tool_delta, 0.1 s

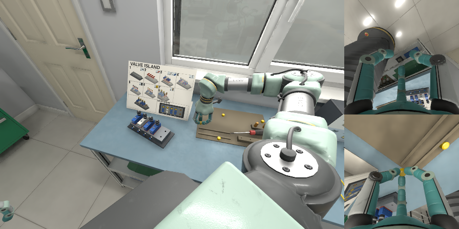R 158 552 484, 0 100 1, -7 0 -100, 11, tips 0 -12 147, 13 7 147, -12 7 147. L -454 434 31, 0 100 -1, -93 0 37, 41, tips 0 28 146, 25 -14 147, -25 -15 147. Base. Head -38 46. Camera 1394, 0 72 70, 100 0 0

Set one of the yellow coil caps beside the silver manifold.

R450517475500500491489t500507497i490495495m510494494 L500500500500500500501t500500500i500500500m499500500 B500500500
